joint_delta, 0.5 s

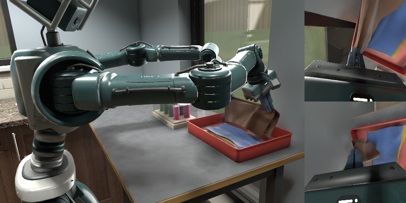R joints 89 36 -83 71 -109 72 -54, 669 -238 141, 48 1 -87, -87 -1 -48, 2. L joints 97 -8 -99 42 78 -70 -36, 666 -45 143, 49 0 -87, -87 -1 -49, 2. Torso joints 420. Base. Camera 10 -812 406, 36 89 -27, 92 -39 -6

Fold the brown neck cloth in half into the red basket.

R500501499500496501502498 L500501498501498498501498
